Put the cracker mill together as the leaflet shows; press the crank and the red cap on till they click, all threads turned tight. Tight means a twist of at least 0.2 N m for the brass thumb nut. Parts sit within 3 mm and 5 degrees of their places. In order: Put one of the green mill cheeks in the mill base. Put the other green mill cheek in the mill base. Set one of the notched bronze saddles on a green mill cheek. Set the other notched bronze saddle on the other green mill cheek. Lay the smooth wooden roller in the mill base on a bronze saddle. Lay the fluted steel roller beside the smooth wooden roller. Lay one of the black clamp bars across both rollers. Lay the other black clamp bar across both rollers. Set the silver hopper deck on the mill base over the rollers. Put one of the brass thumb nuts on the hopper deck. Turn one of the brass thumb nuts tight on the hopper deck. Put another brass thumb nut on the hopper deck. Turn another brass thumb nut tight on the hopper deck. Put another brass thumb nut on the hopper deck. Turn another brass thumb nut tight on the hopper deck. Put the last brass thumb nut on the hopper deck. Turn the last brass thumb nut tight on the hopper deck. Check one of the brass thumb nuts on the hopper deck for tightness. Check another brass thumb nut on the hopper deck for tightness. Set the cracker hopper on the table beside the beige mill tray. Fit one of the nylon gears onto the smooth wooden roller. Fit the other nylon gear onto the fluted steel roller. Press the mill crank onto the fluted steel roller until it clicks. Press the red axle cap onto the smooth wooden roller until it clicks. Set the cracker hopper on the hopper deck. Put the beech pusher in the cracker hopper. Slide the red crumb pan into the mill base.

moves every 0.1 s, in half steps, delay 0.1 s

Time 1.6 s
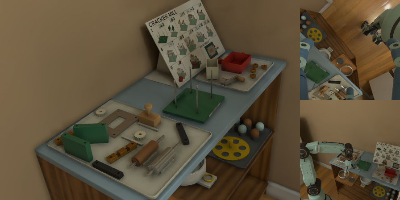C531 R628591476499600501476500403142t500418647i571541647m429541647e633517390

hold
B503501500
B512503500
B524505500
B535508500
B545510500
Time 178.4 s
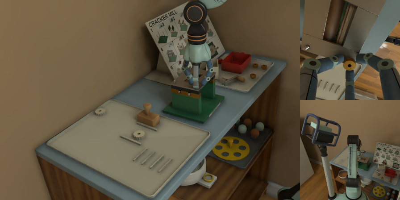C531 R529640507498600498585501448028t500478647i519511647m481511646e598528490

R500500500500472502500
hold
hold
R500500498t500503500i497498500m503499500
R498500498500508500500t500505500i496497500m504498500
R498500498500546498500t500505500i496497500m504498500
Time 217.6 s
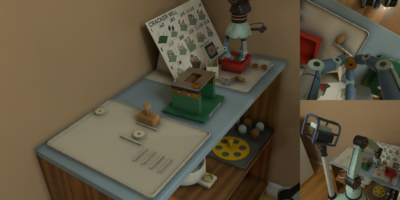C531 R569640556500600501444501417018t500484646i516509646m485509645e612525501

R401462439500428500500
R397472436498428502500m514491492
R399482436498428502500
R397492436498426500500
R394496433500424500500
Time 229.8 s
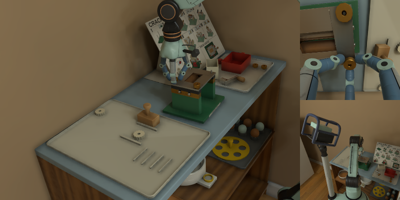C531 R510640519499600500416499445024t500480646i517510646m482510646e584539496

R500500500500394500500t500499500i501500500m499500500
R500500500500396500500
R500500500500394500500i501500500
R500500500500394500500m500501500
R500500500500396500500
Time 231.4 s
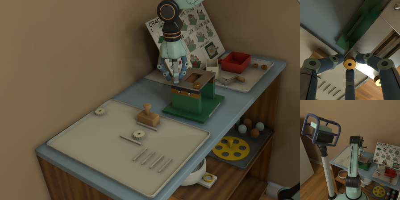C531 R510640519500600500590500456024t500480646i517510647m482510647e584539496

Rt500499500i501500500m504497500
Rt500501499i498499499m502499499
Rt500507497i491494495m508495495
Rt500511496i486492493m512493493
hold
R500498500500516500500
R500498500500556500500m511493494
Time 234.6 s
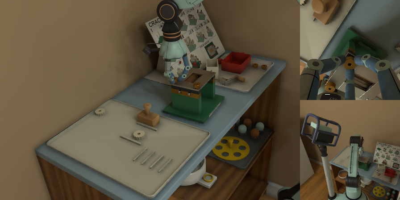C531 R510640519500600499567501575018t500483646i514509646m486509646e584539496

R498498498502604500500t500513493i485489491m515490491
R498498498500606500500
R498498498500606500500
R500498500500588500500
R500498500500546500500
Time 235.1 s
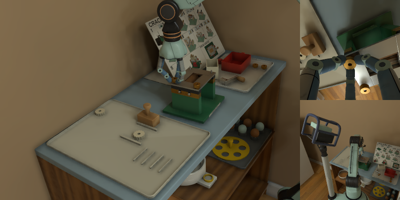C531 R510640519499600499600500496018t500483646i514509646m486509646e584539496

hold
Rt499510495i488491493m510491494
Rt499509496i489492494m509491495
hold
Rt500508496i490493495m508493495
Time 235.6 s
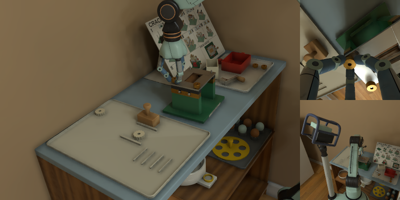C531 R510640519499600499599500484020t500482646i515509647m485509646e584539496

Rt500504498i496497498m504497498
Rt500499500i501500500m500501500
Rt500497500i502501500m498501500
Ri502501500m498501500
hold
R500500500500498500500t500501500
R500500500500464500500t500501500i501501500m499500500
R500500500500422500500t500499500m498500500
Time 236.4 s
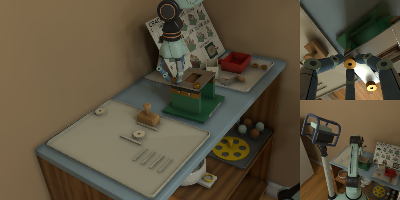C531 R510640519499600499599501488024t500480646i517510647m483510647e584539496

R500502500500402500500i501500500
R500502500500396500500i501500500
R500500500500394500500
R500498500498394500500
R500500500498396500500
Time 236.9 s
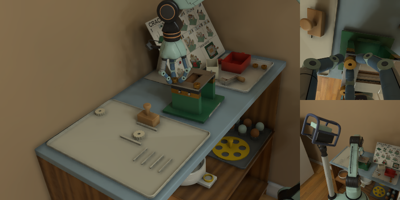C531 R510640519500600499568500573027t500478646i519511647m481510647e584539496

R500500500500394500500
R500500500500394500500
R500500500498396500500
R500500500498396500500
R500500500500398502500
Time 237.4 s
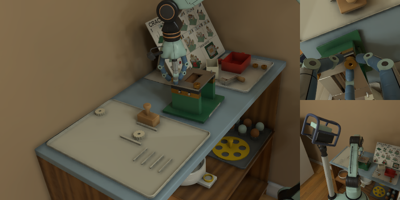C531 R510640519501600499475501597027t500478646i519511647m481510647e584540496

R500500500500394502500
R500500500498394500500
R500500500498396498500
R500500500500396500500
R498500500500394502500
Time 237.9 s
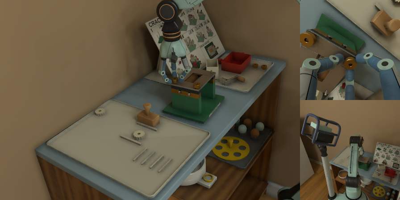C531 R510640519501600499405501531027t500478646i519511647m481510647e584539496

R500500500500396500500
R500500500500394500500
R500500500500396500500
R500500500500394500500
R500500500500394500500
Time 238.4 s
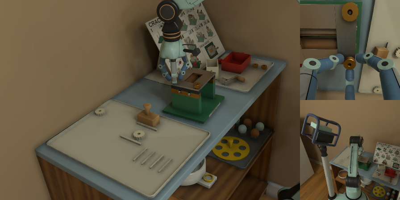C531 R510640519500600500422500437027t500478646i519511647m481510647e584539496

R500500500498396500500
R500500500498396500500
R500500500500394500500
R500500500500394500500
R500500500500396500500
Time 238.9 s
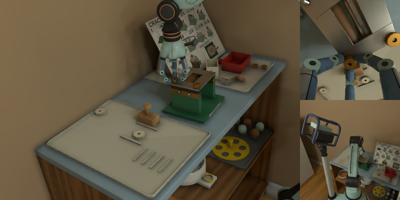C531 R510640519500600500511500401027t500478646i519511647m481510647e584539496

R500500500500394500500
R500500500500394500500
R500500500500398502500
R500500500498432502500
R502500500500476500500
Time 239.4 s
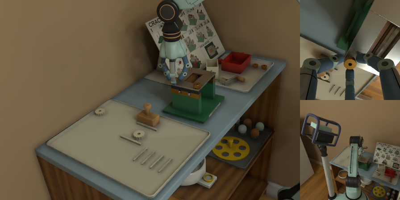C531 R510640519499600500588500452027t500478646i519511647m481510647e584539496

hold
R500500500500500500500
hold
Rt500502501i497498500m503498500
Rt500504501i495497500m504498500
Rt500504500m504498500
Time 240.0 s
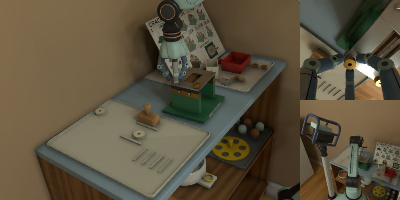C531 R510640519499600500590500456024t500479647i518510647m483510647e584539496

Rt500503500i495497500m505498500
Rt500505498i494497497m506497497
Rt500510495i488493493m512493493
R498500500500502500500t500515492i482489488m518490488
R500498500500536500500m517490490
R500498500500578500500
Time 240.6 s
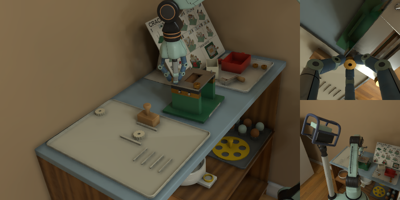C531 R510640519500600500588500452018t500483646i515509647m486508646e584539496

R500498500500598500500i482490489
R500498500500602500500t500513494
R500498500500604500500
R500498500500604500500
R500498500500604500500
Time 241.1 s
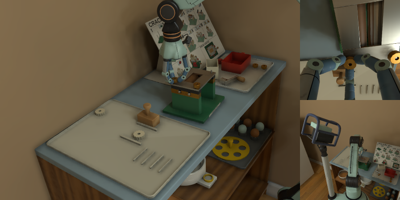C531 R510640519499600500513500401018t500482646i515509647m485508646e584539496

R500498500500604500500
R500498500500606500500
R500498500500606500500
R500498498500604500500
R500498498500604500500m517492490
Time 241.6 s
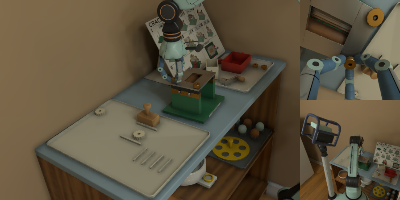C531 R510640519499600500424499435018t500482646i515508646m485508646e584539496

R500498500500604500500
R500498498500606500500
R500498498500606500500
R500498498500604500500
R500498498500604500500
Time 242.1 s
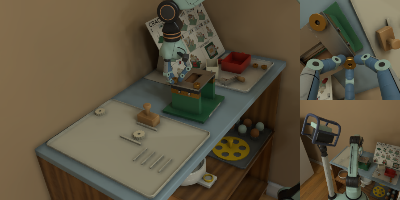C531 R510640519500600500405500530018t500482646i514509646m485508646e584539496

R500498498500604500500
R500498500500606500500
R500498500500606502500
R500498498500604502500
R500498498500606500500
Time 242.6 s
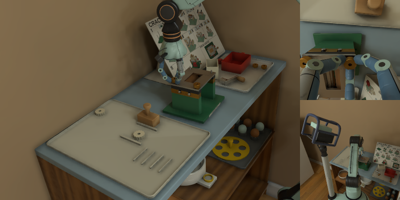C531 R510640519499600500473500596018t500483646i515509646m485508646e584539496

R498498500500606500500
R498498500500606500500
R500498500500604500500
R500498500500606500500
R500498500500604500500
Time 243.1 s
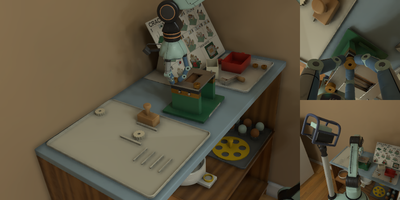C531 R510640519500600499559501581018t500483646i515509646m485509646e584539496

R500498500500604500500
R500498500500604500500
R500498500500604498500
R500498500500570498500
R500498500502526500500
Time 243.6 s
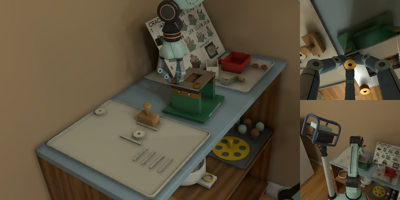C531 R510640519500600499599500489018t500483646i515509646m485508646e584539496

hold
R500498500500500500500
Rt500511495i485491491m515493492
Rt500505498i493496497m506497497
Rt500499500i501500500m499500500
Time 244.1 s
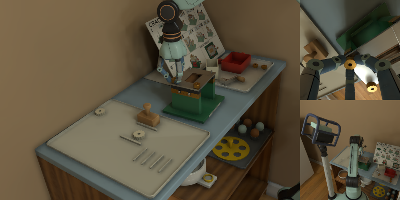C531 R510640519500600500599500484019t500482646i515509647m485509646e584539496

Rt500497500i502501500m498501500
Rt500497500i502501500m498501500
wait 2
Ri501501500m499501500
R500500500500498500500
R500500500500464500500m499501500
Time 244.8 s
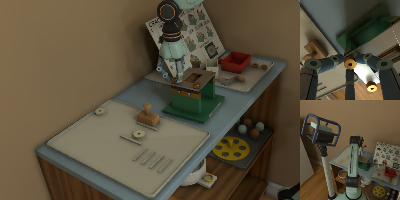C531 R510640519500600500599500484026t500479647i518511647m482510646e584539496

R500500500500422500500t500499500i501500500
R500500500500400500500m499500500
R500500500500396500500
R500500500500394500500
R500500500500396500500
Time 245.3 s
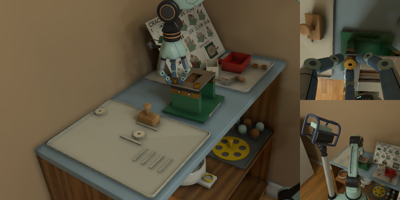C531 R510640519500600500575500567027t500478647i519511647m481511646e584539496

R500500500500396500500
R500500500500396500500
R500500500500396500500
R500500500500396500500
R500500500500394500500
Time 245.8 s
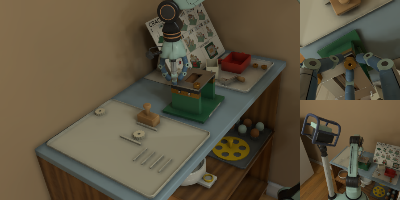C531 R510640519499600500485500599028t500478647i519511647m481511646e584539496

R500500500500394500500
R500500500500394500500
R500500500500398498500
R500500500500394498500
R500500500498394500500
